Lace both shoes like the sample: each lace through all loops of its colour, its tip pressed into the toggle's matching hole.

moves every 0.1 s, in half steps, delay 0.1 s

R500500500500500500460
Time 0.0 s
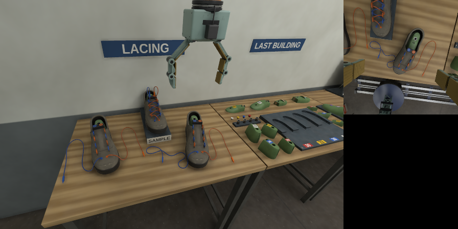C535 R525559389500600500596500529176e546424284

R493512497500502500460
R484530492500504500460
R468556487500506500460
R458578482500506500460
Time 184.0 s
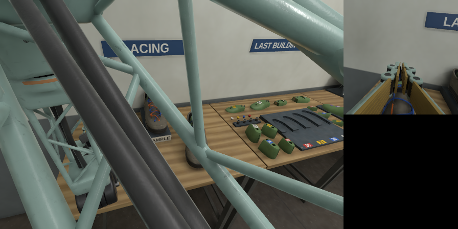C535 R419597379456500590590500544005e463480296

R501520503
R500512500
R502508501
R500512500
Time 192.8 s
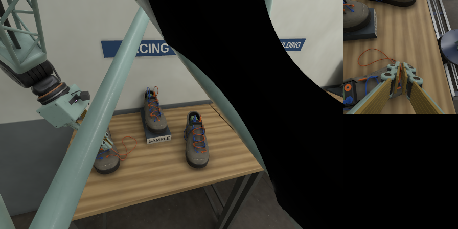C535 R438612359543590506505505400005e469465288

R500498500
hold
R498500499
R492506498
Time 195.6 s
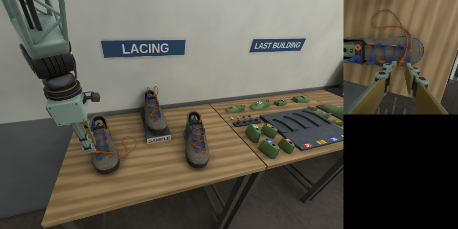C535 R423612356499599510538510408024e483449283

R497534501
R504532502
R504526502
R502514501
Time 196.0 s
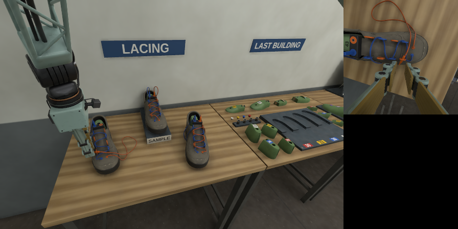C535 R421618356496599510542510410024e481452286

hold
R501500498
hold
R500502500500500500476
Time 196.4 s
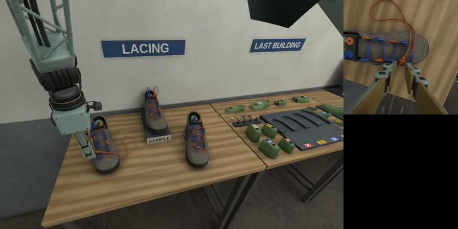C535 R421620356496599510541511410024e481453287

hold
hold
hold
hold
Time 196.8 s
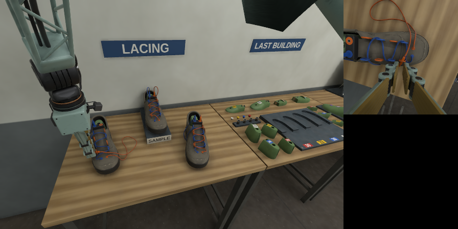C535 R421620356496599510541511410006e481453287

hold
R498498499
R484498492
R466496484
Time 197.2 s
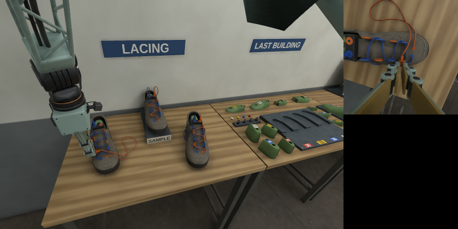C535 R421620356496599510541511410005e481453287

R454492480500498500500
R451480481500496500500
R458454487500490500500
R468426494500484500500
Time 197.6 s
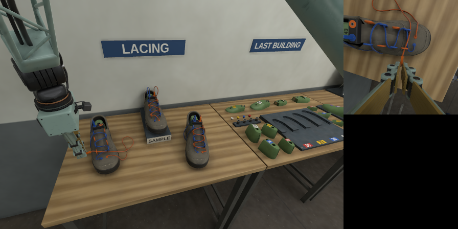C535 R413618353496599510543510410005e477453283

R474392503500476500500
R477370507498472499500
R478354509499468497500
R478348509499466497500
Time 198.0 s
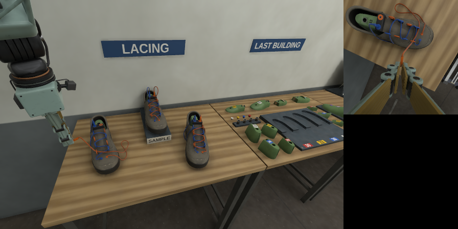C535 R407597352495599509557511418005e480445277

R477346511499466497500
R477346511501466498500
R475348510501466498500
R475348510501468498500
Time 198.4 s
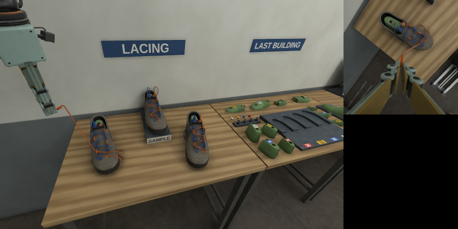C535 R402564354494599508575510435005e486438271

R477348511501468498500
R477350511501466498500
R480364510501470498500
R482386509501474498500
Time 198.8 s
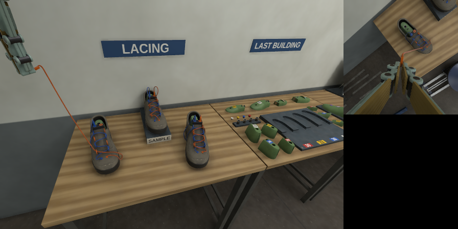C535 R397531356493599508589510455005e488435268

R488424506501478498500
R493460501501480498500
R502514496499480497500
R509562491498482499500
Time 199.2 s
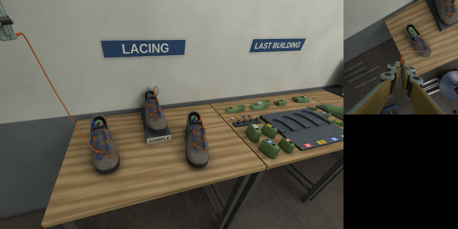C535 R394513357493599508595509472005e486437269

R516604485498480499500
R521626479498476499500
R525642474497472496500
R526648473497470496500
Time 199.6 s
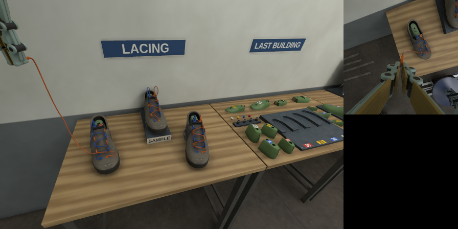C535 R398536353493600505599507490005e488435269

R526650473499470497500
R526648473499470497500
R526648473499470497500
R525650474497470496500
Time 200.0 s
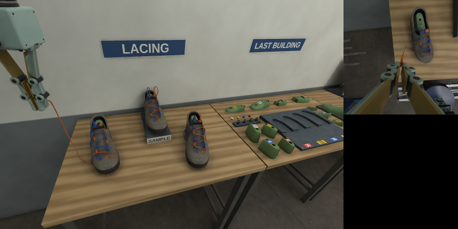C535 R403564348494600502599505509005e486437270

R525650474498470495500
R525650474500470496500
R524648472501470498500
R526646473501470498500
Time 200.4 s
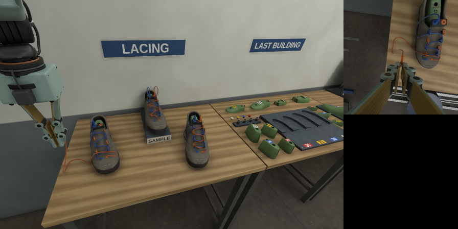C535 R409601342498600500594502534005e478447277

R528630469501474498500
R527608466501480498500
R528578460501488498500
R530558456501492498500
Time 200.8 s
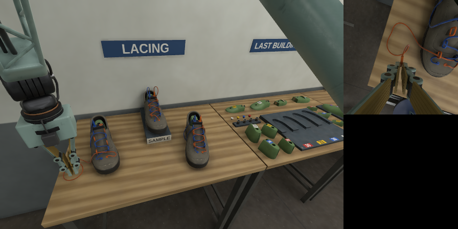C535 R414625336499600500587501549005e473454281

R532544451
R532536447
R528528451
R523522460498500499510
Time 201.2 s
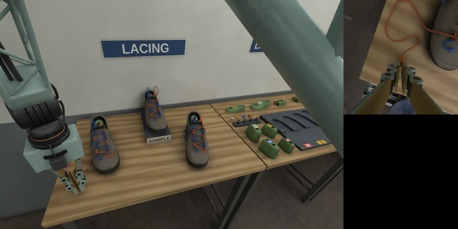C535 R421636325499600501585500552005e471454279

R515512478496500498508
R506504492
hold
R500498500498500499520
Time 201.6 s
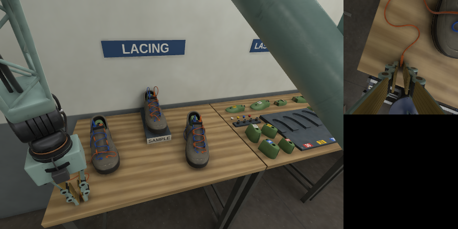C535 R424639321499600500585500552014e471454279

R497492505
R494482513
R483482527
R474490541
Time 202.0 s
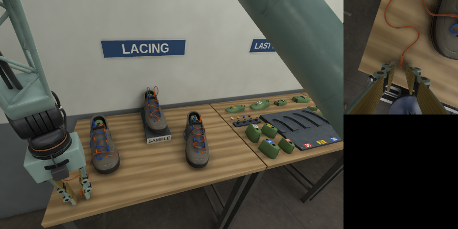C535 R423636322500600500585500552034e472454279

R473498543
R480498533
R490498517
hold
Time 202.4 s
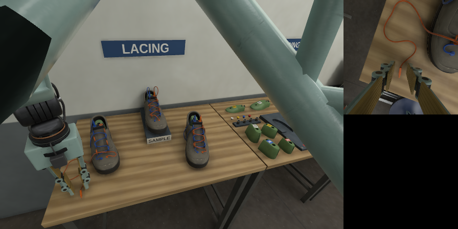C535 R418635330500600499585500552034e471457282

R499500502
hold
R500500500
R500508500
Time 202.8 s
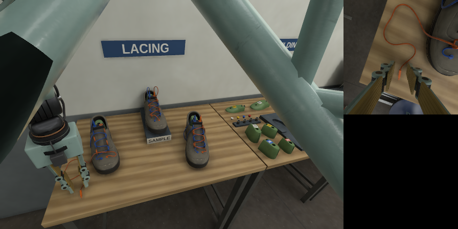C535 R418635331500600499585500552034e471457282

R499518502502502501500
R499522502
R500518500500500500466
R500510500
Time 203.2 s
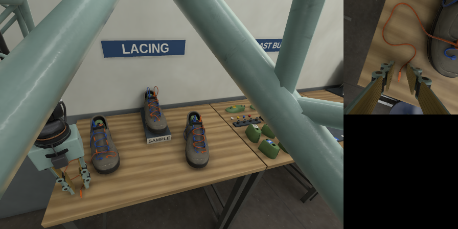C535 R417638331500600500586500552034e470459283

hold
hold
hold
hold
